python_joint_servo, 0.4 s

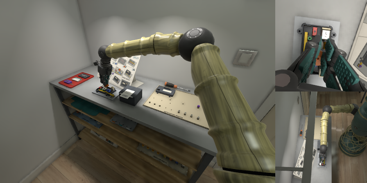R joints 119 12 59 75 -59 -59 12, 906 96 87, 24 20 -95, 65 -76 0, 10. Torso joints 482. Base. Camera 138 -16 490, 82 -14 -55, -17 -98 0
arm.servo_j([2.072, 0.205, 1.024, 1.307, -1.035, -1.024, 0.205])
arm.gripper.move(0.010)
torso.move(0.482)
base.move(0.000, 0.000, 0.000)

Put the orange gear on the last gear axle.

arm.servo_j([2.065, 0.201, 1.016, 1.308, -1.037, -1.012, 0.207])
arm.gripper.move(0.000)
